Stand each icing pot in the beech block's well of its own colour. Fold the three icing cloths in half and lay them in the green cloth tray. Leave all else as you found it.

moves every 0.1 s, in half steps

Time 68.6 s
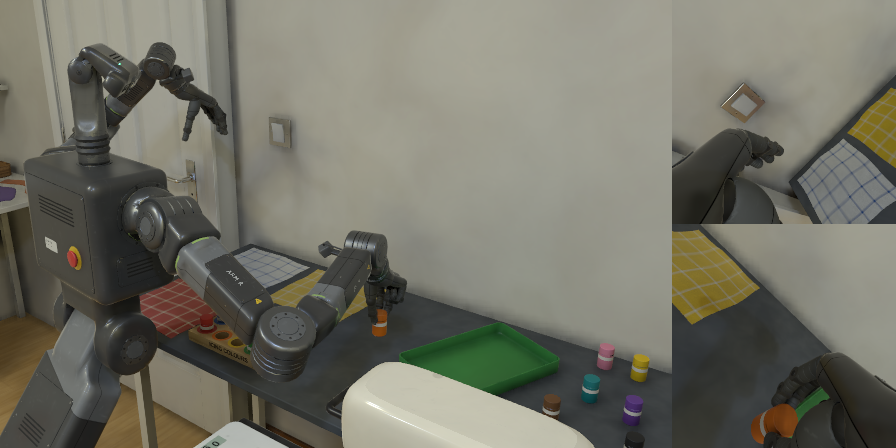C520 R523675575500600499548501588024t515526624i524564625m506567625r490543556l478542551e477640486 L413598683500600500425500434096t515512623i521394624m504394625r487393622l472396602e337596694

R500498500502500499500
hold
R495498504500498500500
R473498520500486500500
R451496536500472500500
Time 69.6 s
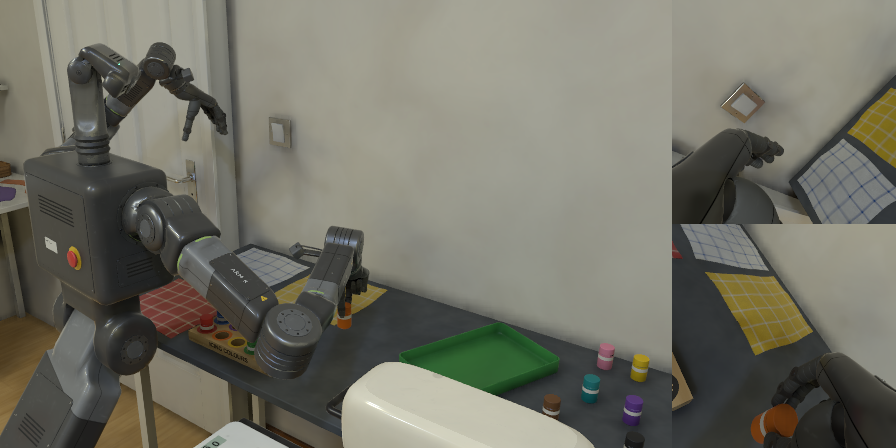C520 R502675585500600500511500599024t515526624i524564625m506567625r490543556l478542551e479640488 L413598683500600500425500434096t515512623i521394624m504394625r487393622l472396602e337596694

R430500523500466500500
R431500522501466502500
R432500524501466502500
R432502524500466500500
R430502523500466500500
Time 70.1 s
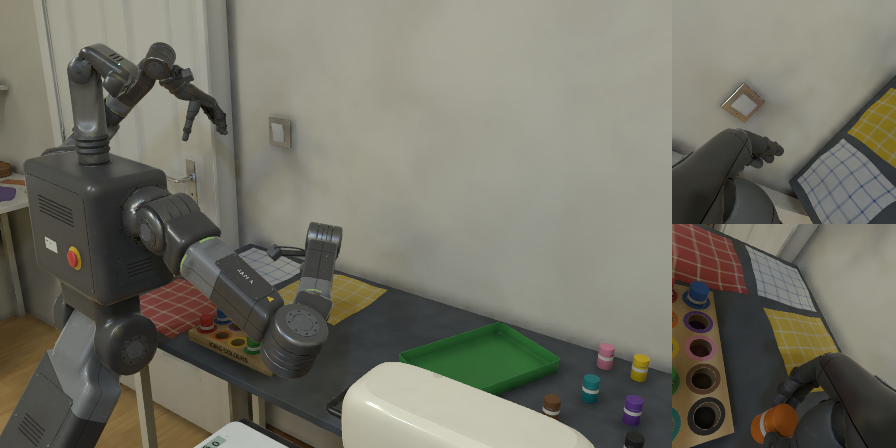C520 R483676591501600499479501598024t515526624i524564625m506567625r490543556l478542551e481643492 L413598683500600500425500434096t515512623i521394624m504394625r487393622l472396602e337596694

R431502522501468502500
R431500522501468502500
R430500523500466500500
R430502523500466500500
R432502524500466500500
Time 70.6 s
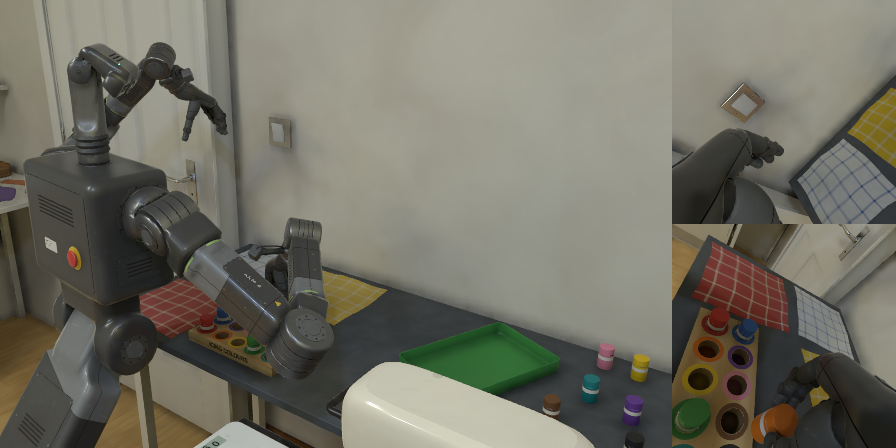C520 R465677597500600499450501587024t515526624i524564625m506567625r490543556l478542551e483650503 L413598683500600500425500434096t515512623i521394624m504394625r487393622l472396602e337596694

R431502522501466502500
R431500522501466502500
R431502522500466500500
R431504520500468500500e491536560
R431510514500472500500e486534551
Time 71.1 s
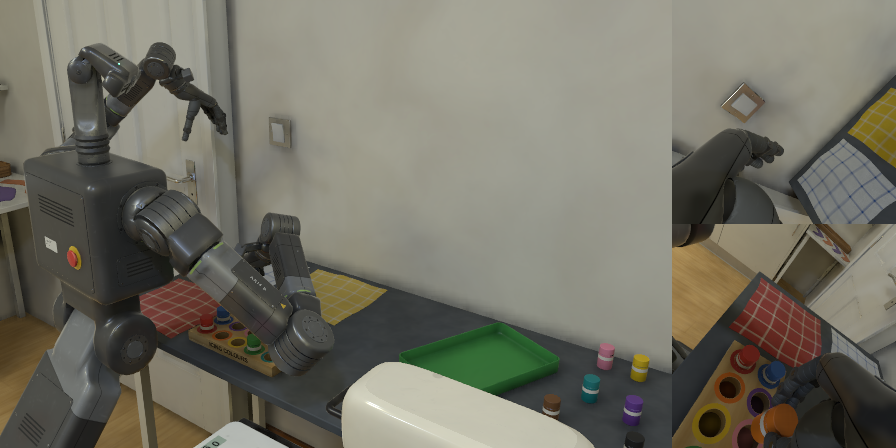C520 R446678602500600500426501567024t515526624i524564625m506567625r490543556l478542551e483659518 L413598683500600500425500434096t515512623i521394624m504394625r487393622l472396602e337596694

R436520504501480502500e481530530
R441528495501488502500
R450532490502494499500
R460530489502498499500
R473522488
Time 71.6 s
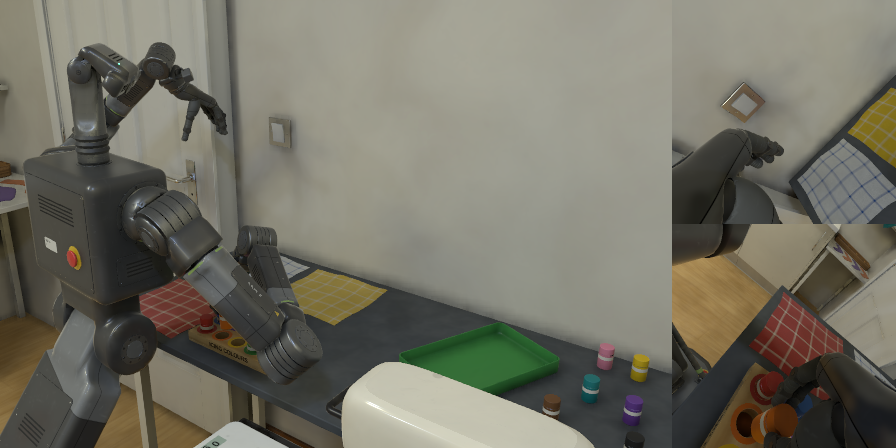C520 R433686601500600500421500561024t515526624i524564625m506567625r490543556l478542551e477666521 L413598683500600500425500434096t515512623i521394624m504394625r487393622l472396602e337596694

R484514491
R494506496
hold
R500498500
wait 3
R502498499
hold
R501500497
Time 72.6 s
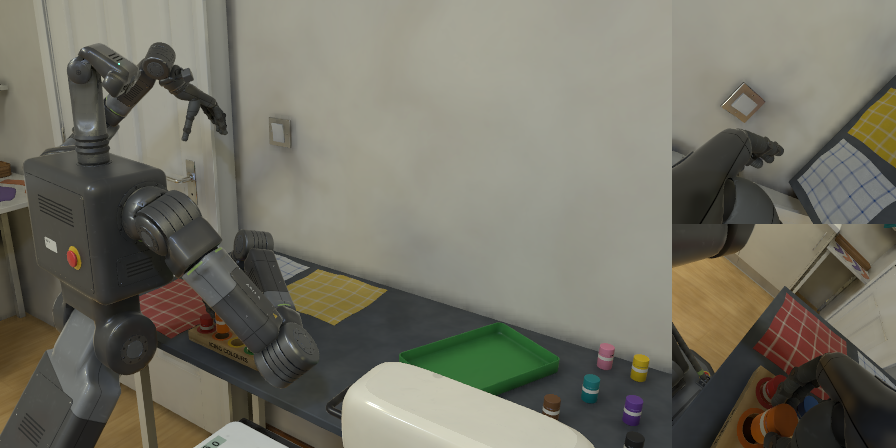C520 R431687600500600500421500561024t515526624i524564625m506567625r490543556l478542551e476667520 L413598683500600500425500434096t515512623i521394624m504394625r487393622l472396602e337596694

hold
hold
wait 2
R499504498
R497508497501500502500
R497508497
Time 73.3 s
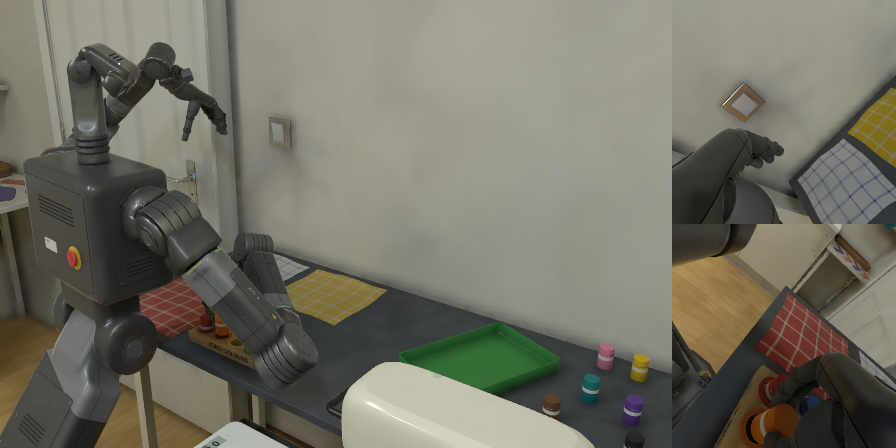C520 R431689600500600501421499561024t515526624i524564625m506567625r490543556l478542551e475667519 L413598683500600500425500434096t515512623i521394624m504394625r487393622l472396602e337596694

R497506497
R499508498
R499508498
R500508500
R500508500
